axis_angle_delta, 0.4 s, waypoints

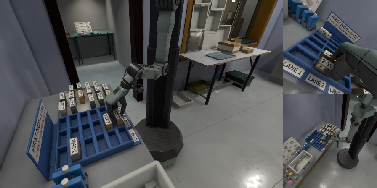R 496 -238 87, 0 -1 -100, 54 -84 1, 15, tips 19 32 148, 20 80 150, 8 54 75, -13 51 68. Base. Camera 1047 -25 587, -84 -12 -54, -13 99 -1

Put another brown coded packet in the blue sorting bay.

position: 0.0 0.0 0.0; gripper: 2.1; thumb: 0.0 -0.4 0.0; index: 0.0 0.3 0.0; middle: 0.0 0.0 0.0; ring: 0.0 0.0 0.0
base: 0.0 0.0 0.1
